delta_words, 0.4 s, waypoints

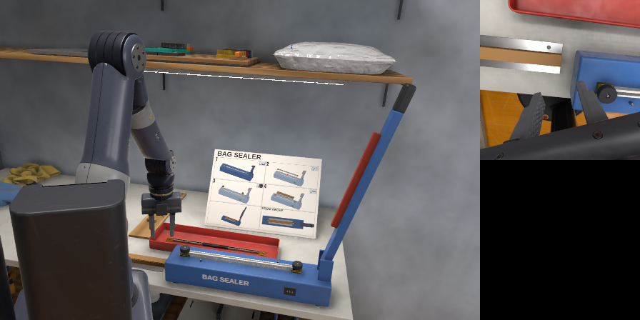R -206 555 950, 0 100 -1, 98 0 21, 44. Base. Camera 685, 1 32 95, 100 -5 0

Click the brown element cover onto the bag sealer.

R left 69 down 6 away 22 ccw 42 tipleft 1 B500500500
